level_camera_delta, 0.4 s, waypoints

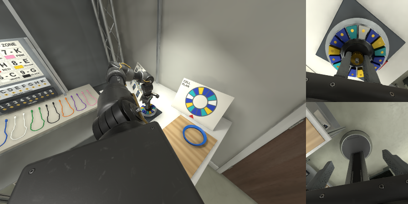R 268 391 -66, 0 100 0, 39 0 -92, 110. L -44 641 671, 0 100 1, -42 1 -91, 26. Base. Head 67 41. Camera 723, 0 66 75, 100 0 0

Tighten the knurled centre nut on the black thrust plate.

R501500500 L501500500500528500515 B500500500
